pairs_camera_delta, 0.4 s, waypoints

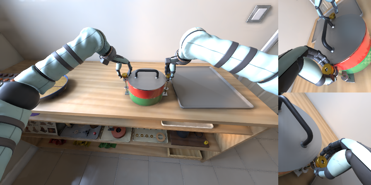R 154 -88 489, 2 73 68, -10 -68 73, 31, tips 12 18 104, 20 61 106, 4 61 105. L -76 -94 504, 1 73 69, -84 38 -39, 31, tips 15 -17 105, 21 -60 105, 6 -61 106. Base. Head 4 29. Camera 415, -2 -73 -69

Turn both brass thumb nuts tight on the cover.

R: position x=+1 y=-1 z=+1 rotation rx=-0.9 ry=-36.9 rz=-34.2 grip=+1 thumb thumb_x=+0 thumb_y=+0 thumb_z=+0 index index_x=+0 index_y=+1 index_z=+0 middle middle_x=+1 middle_y=+0 middle_z=+0 | L: position x=+1 y=-1 z=+1 rotation rx=-0.8 ry=-32.0 rz=-30.6 grip=+1 thumb thumb_x=-2 thumb_y=+0 thumb_z=+0 index index_x=-1 index_y=-1 index_z=+0 middle middle_x=+0 middle_y=+0 middle_z=+0 | base forward=+0 left=+0 turn_left=+0.0 | head pan=+0.0 tilt=+0.1
